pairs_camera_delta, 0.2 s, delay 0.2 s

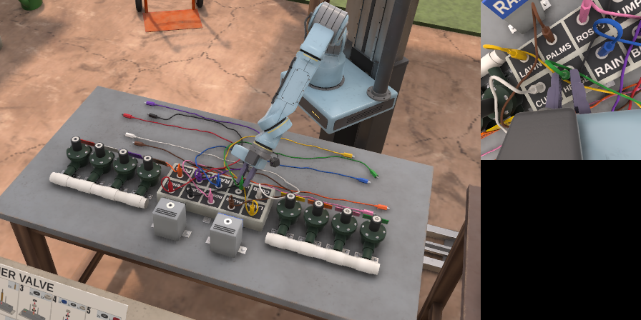R 14 65 1636, -45 89 12, -78 -46 42, 13. Base. Camera 1268, 3 -72 -69

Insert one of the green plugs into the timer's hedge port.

position x=-9 y=-2 z=-4 rotation rx=+0.0 ry=+0.0 rz=+0.0 grip=-13 | base forward=+0 left=+0 turn_left=+0.0
